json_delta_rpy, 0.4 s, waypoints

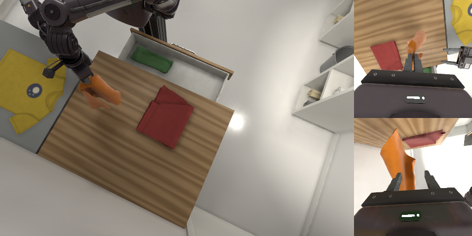R 419 -61 1070, 25 93 -27, -96 26 0, 62. L 514 91 1258, 18 0 -98, -35 -93 -6, 4. Base. Camera 637 533 2011, -18 -8 -98, -42 91 0

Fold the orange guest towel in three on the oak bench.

{"right": {"position": {"x": -3.1, "y": 12.1, "z": -1.3}, "rotation": {"roll": 0.7, "pitch": -0.2, "yaw": 0.0}}, "left": {"position": {"x": 1.1, "y": -2.4, "z": -0.3}, "rotation": {"roll": 2.3, "pitch": 0.4, "yaw": -11.6}, "grip": 0.00}}
